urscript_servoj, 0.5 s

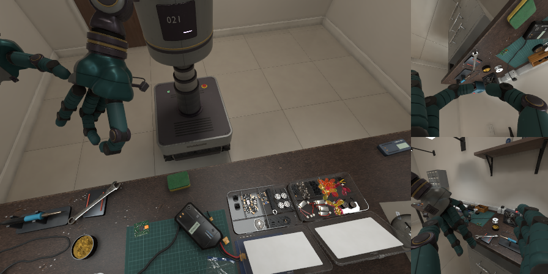R joints 63 48 -1 115 81 78 -88, 564 -441 292, 83 55 -7, 55 -84 -3, 202, tips 0 -119 232, 37 116 235, 0 116 235, -37 116 235. L joints -72 83 -48 111 150 35 132, 684 -275 184, 57 -37 -74, 72 66 23, 28, tips 0 30 208, 37 -161 210, 0 -27 211, -37 -164 207. Torso joints 222. Camera 983 -31 620, -53 8 -84, 18 98 -3
servoj([1.1061, 0.8349, -0.0183, 2.0018, 1.4212, 1.3624, -1.5364]) # right
rq_move(0) # right
set_thumb([0.000, -0.119, 0.232]) # right
set_index([0.037, 0.116, 0.235]) # right
set_middle([0.000, 0.116, 0.235]) # right
set_ring([-0.037, 0.116, 0.235]) # right
servoj([-1.2592, 1.4538, -0.8448, 1.9447, 2.6162, 0.6163, 2.3118]) # left
rq_move(220) # left
set_thumb([0.000, 0.030, 0.208]) # left
set_index([0.037, -0.161, 0.210]) # left
set_middle([0.000, -0.027, 0.211]) # left
set_ring([-0.037, -0.164, 0.207]) # left
set_torso([0.222])

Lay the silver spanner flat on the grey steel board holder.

halt
